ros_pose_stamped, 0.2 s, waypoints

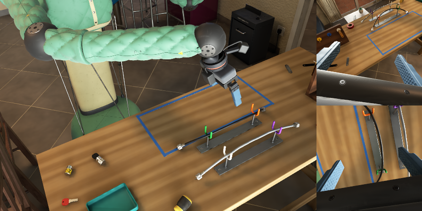R 963 221 1022, 4 33 -94, 100 -1 4, 110. L 571 635 1154, 79 -39 -47, -57 -75 -33, 110. Camera 1470 -239 1587, -67 30 -68, 47 88 -7
right_pose: {position: {x: 0.9626, y: 0.2213, z: 1.0224}, orientation: {x: -0.700, y: -0.694, z: -0.132, w: 0.103}}
right_gripper: {position: 0.1100}
left_pose: {position: {x: 0.5714, y: 0.6346, z: 1.1536}, orientation: {x: 0.783, y: -0.351, z: 0.513, w: 0.018}}
left_gripper: {position: 0.1100}

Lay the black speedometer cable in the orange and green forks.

finished: true
